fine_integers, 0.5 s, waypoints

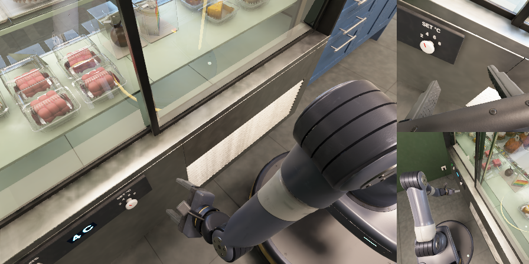R 471 -315 582, 9 -85 -51, -76 -40 52, 81. Camera 556 -81 1235, -34 -46 -82, -77 64 -3
47129,-31464,58200,19949,-8569,6083,8062

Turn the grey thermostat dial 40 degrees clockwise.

58116,-31909,51859,14161,-8043,8002,5764
